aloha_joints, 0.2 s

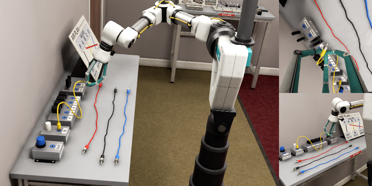R joints 95 53 -103 122 66 -73 -48, 609 -196 133, 37 1 -93, -49 85 -18, 8, tips 0 -20 199, 5 3 198, -4 4 198. Torso joints 389. Base. Camera 284 1251 894, 5 -88 -47, -99 -9 7
[1.667, 0.925, -1.794, 2.125, 1.158, -1.275, -0.841, 0.04, 0.000, -0.020, 0.199, 0.005, 0.003, 0.198, -0.004, 0.004, 0.198, 0.389, 0.000, 0.000, 0.000]

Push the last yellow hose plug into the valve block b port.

[1.545, 0.843, -1.792, 2.135, 0.798, -1.202, -0.390, 0.03, 0.000, -0.007, 0.195, -0.009, -0.006, 0.191, 0.009, -0.005, 0.192, 0.391, 0.000, 0.000, 0.000]
